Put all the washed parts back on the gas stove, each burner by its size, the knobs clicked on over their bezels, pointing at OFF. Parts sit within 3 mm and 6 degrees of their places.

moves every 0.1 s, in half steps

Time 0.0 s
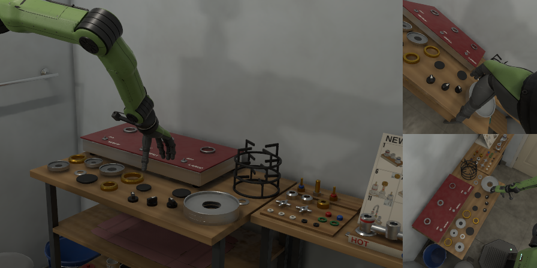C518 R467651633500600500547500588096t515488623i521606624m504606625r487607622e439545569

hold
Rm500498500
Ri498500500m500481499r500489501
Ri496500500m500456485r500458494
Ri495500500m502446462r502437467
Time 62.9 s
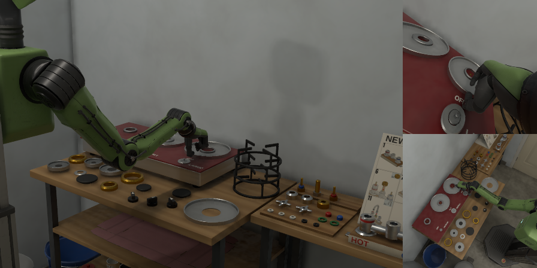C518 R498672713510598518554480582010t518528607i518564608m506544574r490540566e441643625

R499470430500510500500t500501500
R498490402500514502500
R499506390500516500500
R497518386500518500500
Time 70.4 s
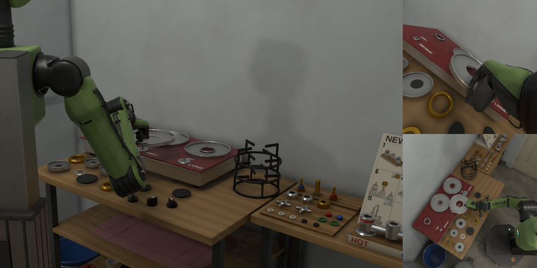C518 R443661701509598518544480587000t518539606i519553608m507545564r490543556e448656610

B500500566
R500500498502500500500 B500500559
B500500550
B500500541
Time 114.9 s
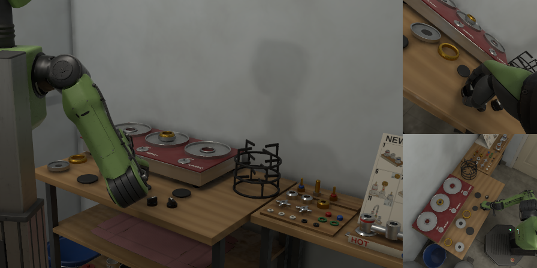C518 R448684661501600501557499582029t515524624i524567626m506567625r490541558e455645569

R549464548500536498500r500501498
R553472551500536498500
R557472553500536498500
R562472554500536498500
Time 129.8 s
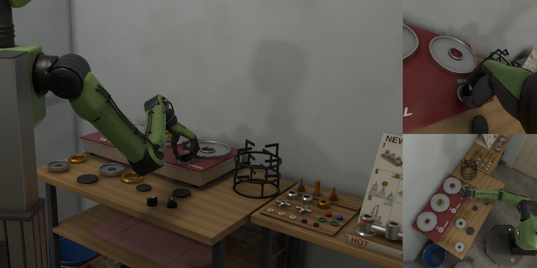C518 R487671702500600500596500526029t515525624i524570625m507568625r490541561e461645625

hold
Ri499496500
Rt500502500
Rr500500499
Rm500499500
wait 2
Rt500501500i500498500
Rt500501500i500501500
Rt500498500i500502500m500502500
Rt500497500i500503500m500504500
Rt500495500i500504500m500505500
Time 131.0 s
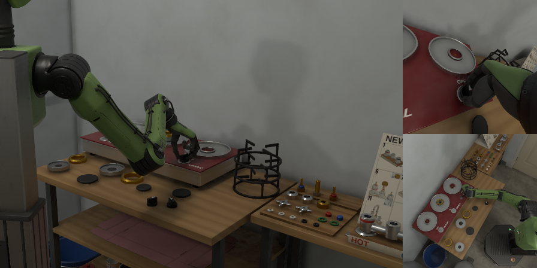C518 R487671702500600500597500526031t516524624i524572626m507569625r490541560e461645625

Rt500495500i500505500m500506500r500500502
Rm500505500r500499504
Rt500497500i499501499r500499504
Rr500499503
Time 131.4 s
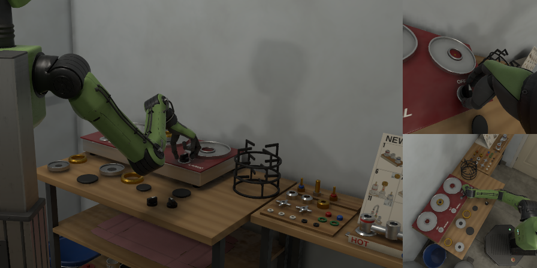C518 R487671702500600500597500526041t516519624i524576626m507575625r490541564e461645625

hold
R498488500r500500501
R498470500500504500500r500500501
R485454493
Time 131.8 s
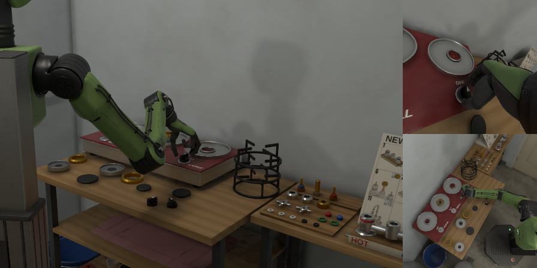C518 R487668702500600500597500525042t515518624i523576625m507575625r490540566e461645626

R464450479500496498500
R438468462500484498500t500491500i500509500m500509500
R419494450498472498500
R410516446498464500500
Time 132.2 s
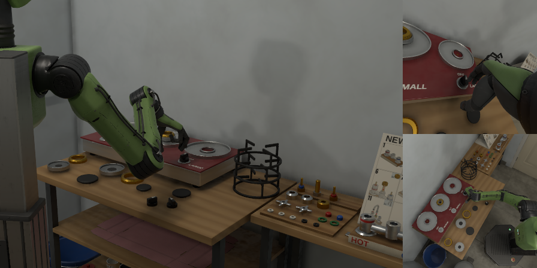C518 R476662696502600500594498534056t515512624i523583625m507582625r490540566e460647621

R413526450500462500500
R419532456500460502500
R428540459500460502500
R438552464498464502500
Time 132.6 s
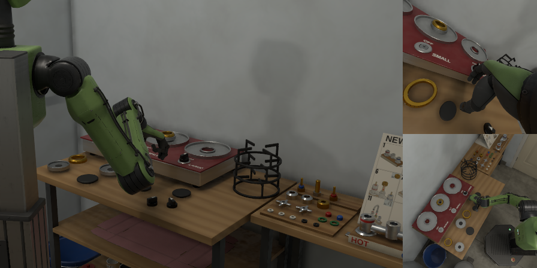C518 R458669685502600500578498562060t515509624i523584625m507584625r490540566e455652606

R453564472498466502500
R468562483498474502500
R483552492500484502500
R492534499500492502500
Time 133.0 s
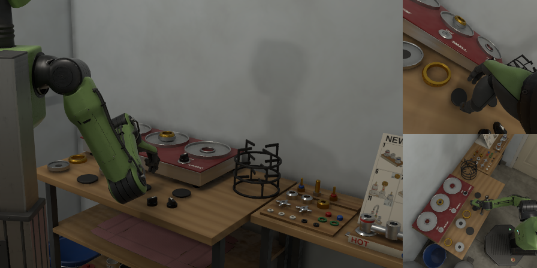C518 R452681682500600500567500574060t515509624i523584625m507584625r490540566e450654594

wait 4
R500500500
hold
hold
R500514500500496500500
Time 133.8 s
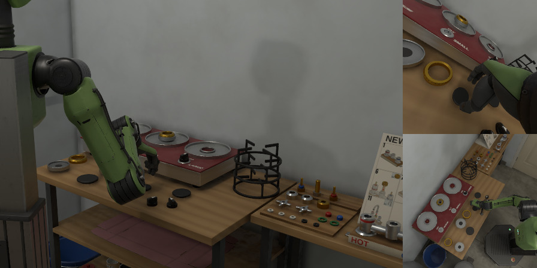C518 R452682682500600500567500574060t515509624i523584625m507584625r490540566e449655593

R500528500500492500500
R500540498500490500500
R500544500500490500500
R500540500500492500500
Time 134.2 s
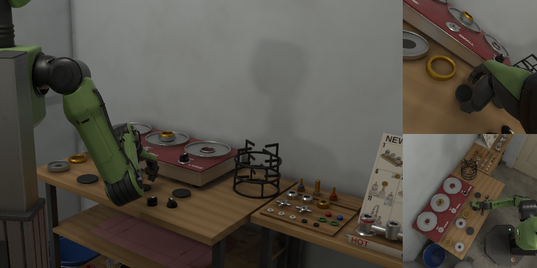C518 R452689682500600500562500578060t515509624i523584625m507584625r490540566e448655590

R500528500500494500500t500505500i500496500m500496500
R500516500t500506500i500495500m500495500
Rt500506500i500495500m500495500
R500502500t499504500i500495500m500495500
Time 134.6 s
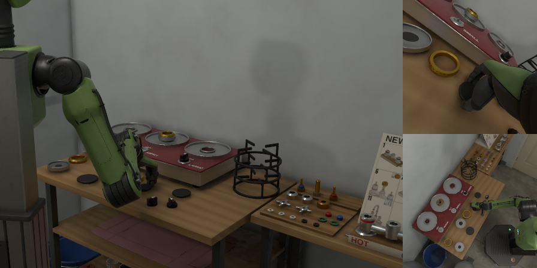C518 R452693682500600500560500580051t516514624i523580625m507580625r490540566e447655589

Rt499499500i500495500m500499500
Rt500503500i500499500m500499500
R498502498500500500500t501510499i500498500m500497499r500500498
Rt502516498i500496500m499494499r500500497
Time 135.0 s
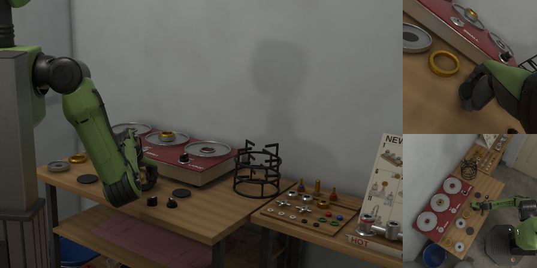C518 R452693682500600500560500580049t515515624i524579625m507579625r490540565e447655589

Ri499494499r500500497
Rt501514498i499492499m500492499r500500497
Ri499491499m500491498r500500497
R500498500r500500497
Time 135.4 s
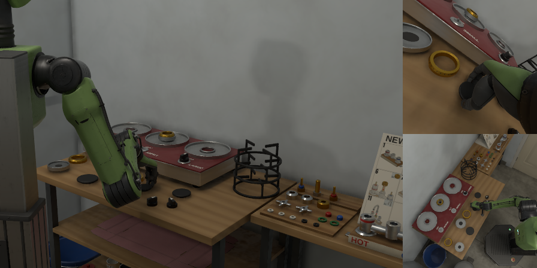C518 R452693682500600500560500580047t516516624i523578625m506579625r490540561e447655589

R500482500500504500500r500501497
R498460502500508500500
R499434506500512500500m500493499r500501498
R499416512502514498500
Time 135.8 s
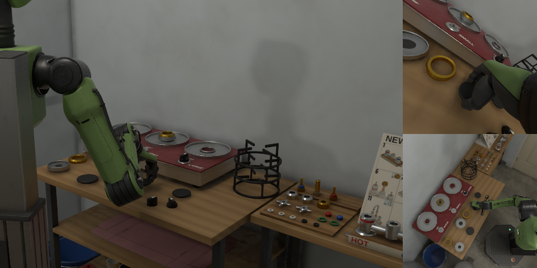C518 R452688682500600500563500578047t516516624i524578625m506578625r490541558e449655591

R505412534502514498500r500501498
R510418557502512498500
R514438581500506500500
R517460595500500500500
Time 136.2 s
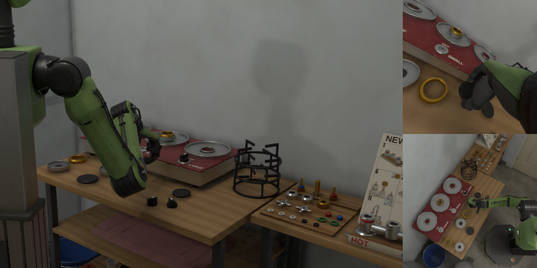C518 R454669693501600501570498572047t516516624i524578625m506579625r490542556e449655610

R518474603500494500500
R520480605500492500500
R520482605500490500500
R520484605500490500500
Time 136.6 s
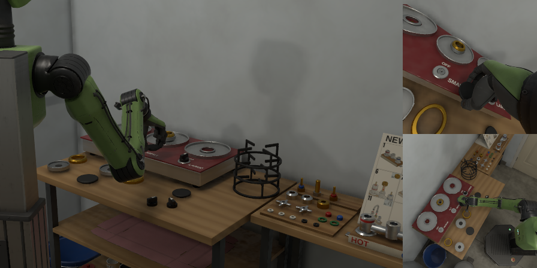C518 R458665714501600500566499575047t516516624i524578625m506579625r490542556e445653631

R520484607500490500500
R518484605500488500500
R518482605500488500500
R520482605502488500500
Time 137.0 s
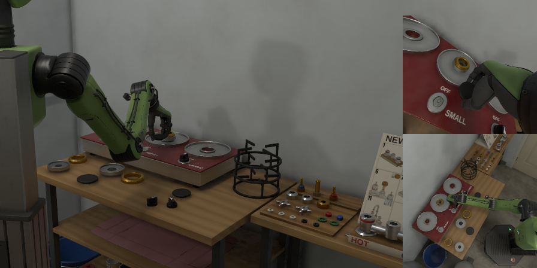C518 R462662734500600499561501580047t516516624i524578625m506579625r490542556e442644650

R520482601502488500500
R517486595502488500500
R516488581502490500500
R512488565502490500500
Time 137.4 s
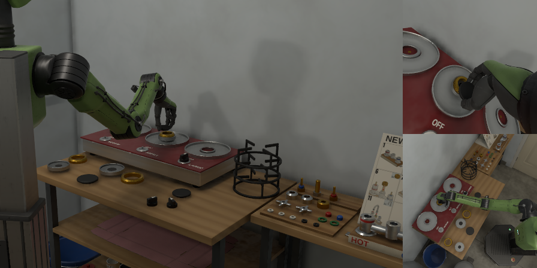C518 R466658756500600499553501585047t516516624i524578625m506579625r490542556e440630666

R508492543
R505496528502496500500
R503498512
R502498504
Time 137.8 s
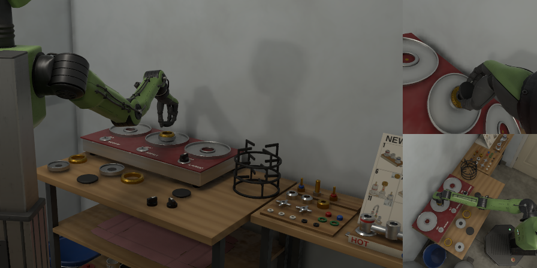C518 R467657763500600499550501587047t516516624i524578625m506579625r490542556e439623671

R502500500502500498500t500514498m501492498r500501499
hold
hold
hold
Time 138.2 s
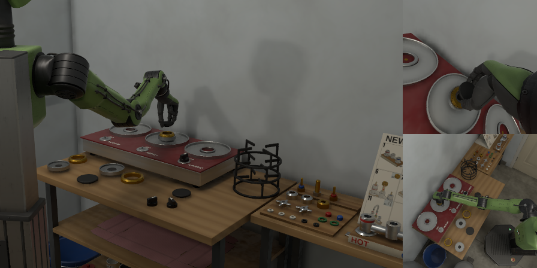C518 R468657763500600500550500587047t515516624i524578625m507578625r490543555e439623671

R500498500500500500500
hold
hold
R498500498
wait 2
R500512500
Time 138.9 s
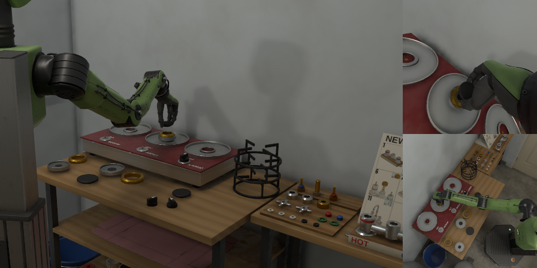C518 R468657763500600500550500587047t515516624i524578625m507578625r490543555e439623671

R500524500502502500500
R500532498
R500530498
R500524500500500500500
